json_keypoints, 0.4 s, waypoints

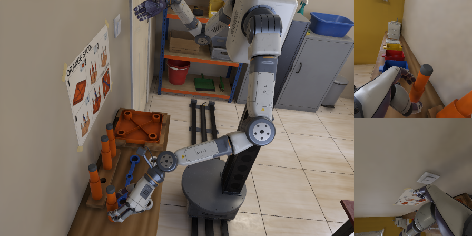R 506 -66 544, -3 99 14, 90 8 -43, 96, tips 15 -12 123, 21 106 124, 4 106 125, -13 107 122, -28 104 102. L 499 629 95, 75 0 -66, 1 -100 0, 54, tips 15 -12 124, 23 -81 125, 6 -81 126, -10 -40 66, -22 -39 60. Base. Camera 347 1073 839, -2 -78 -62, -99 -5 10
{"right": {"points": [509.4, -184.8, 527.2, 454.3, -70.8, 568.9, 558.5, -61.1, 518.8], "thumb": [14.9, -12.0, 123.1], "index": [21.1, 105.6, 124.2], "middle": [3.9, 106.3, 125.3], "ring": [-12.6, 106.7, 121.6], "little": [-28.1, 104.4, 102.2]}, "left": {"points": [409.0, 629.0, 175.1, 498.9, 592.6, 95.3, 498.5, 666.3, 95.4], "thumb": [15.0, -12.4, 124.0], "index": [23.3, -80.7, 125.3], "middle": [6.0, -81.5, 125.5], "ring": [-9.9, -40.4, 65.8], "little": [-21.6, -39.3, 59.8]}, "base": [0.0, 0.0, 0.000]}

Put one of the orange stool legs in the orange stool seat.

{"right": {"points": [508.8, -184.8, 527.4, 453.6, -70.8, 569.0, 557.8, -61.1, 519.0]}, "left": {"points": [415.4, 628.0, 169.3, 505.2, 592.1, 89.2, 504.4, 665.7, 89.2], "thumb": [15.2, -12.2, 124.0], "index": [23.3, -80.9, 125.3], "middle": [6.0, -81.3, 124.8], "ring": [-9.9, -40.4, 65.9], "little": [-21.4, -39.3, 59.8]}}
